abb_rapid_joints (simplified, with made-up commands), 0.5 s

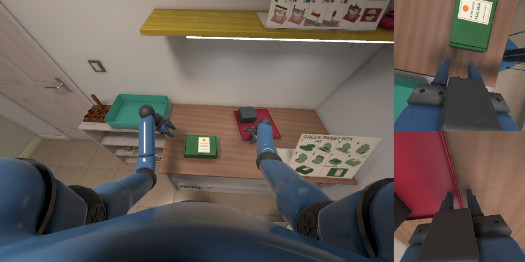R joints 17 34 43 1 -73 67, 610 -376 880, 8 0 -100, -99 -9 -8, 35. L joints 8 17 95 29 -109 -87, 543 177 1041, 8 -45 -89, -100 -3 -7, 45. Torso joints 821. Base. Camera 100 4 1735, 55 3 -83, 5 -100 0
T_ROB_R: MoveAbsJ [17.3,34.3,43.3,1.2,-73.4,67.2], v10, fine, tool0;
T_ROB_R: g_MoveTo 34.8;
T_ROB_L: MoveAbsJ [8.0,17.3,95.5,29.2,-109.4,-86.8], v10, fine, tool0;
T_ROB_L: g_MoveTo 45.0;
Set_torso [821.4];
Set_base [0.0,0.0,0.0];

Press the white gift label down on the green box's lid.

T_ROB_R: MoveAbsJ [17.1,32.3,50.8,0.1,-78.8,67.7], v60, fine, tool0;
T_ROB_L: MoveAbsJ [3.8,16.4,94.2,28.4,-106.1,-84.1], v50, fine, tool0;
T_ROB_L: g_MoveTo 30.0;
Set_base [0.1,0.0,0.0];
